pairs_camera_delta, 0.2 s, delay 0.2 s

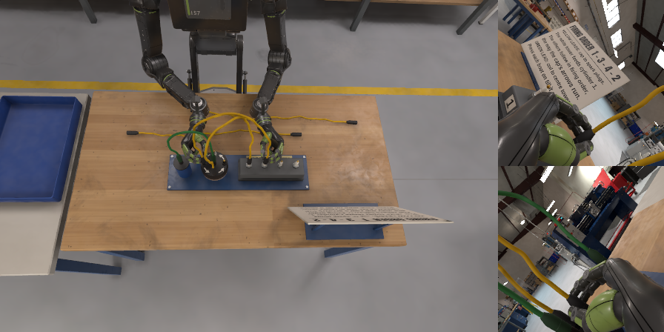R -169 -30 1049, 56 78 -28, -83 50 -26, 10, tips 17 34 124, 26 59 125, 6 60 126, -10 43 56, -22 42 51. L 65 -30 1064, -37 85 -38, -93 -36 10, 10, tips 16 -34 124, 25 -59 126, 6 -60 125, -10 -43 56, -22 -42 51. Base. Camera 1111, 6 -37 -93

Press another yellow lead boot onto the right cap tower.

R: position x=+0 y=+3 z=+13 rotation rx=+1.1 ry=-0.3 rz=+0.0 grip=-10 thumb thumb_x=+1 thumb_y=+27 thumb_z=-12 index index_x=-5 index_y=-17 index_z=-7 middle middle_x=-1 middle_y=-14 middle_z=-7 ring ring_x=+0 ring_y=-1 ring_z=+0 little little_x=+0 little_y=-1 little_z=+0 | L: position x=-1 y=+4 z=+12 rotation rx=+1.0 ry=+0.0 rz=+0.2 grip=-10 thumb thumb_x=+0 thumb_y=-26 thumb_z=-11 index index_x=-4 index_y=+15 index_z=-6 middle middle_x=+0 middle_y=+15 middle_z=-8 ring ring_x=+0 ring_y=+1 ring_z=+1 little little_x=+1 little_y=+0 little_z=+0 | base forward=+0 left=+0 turn_left=+0.0
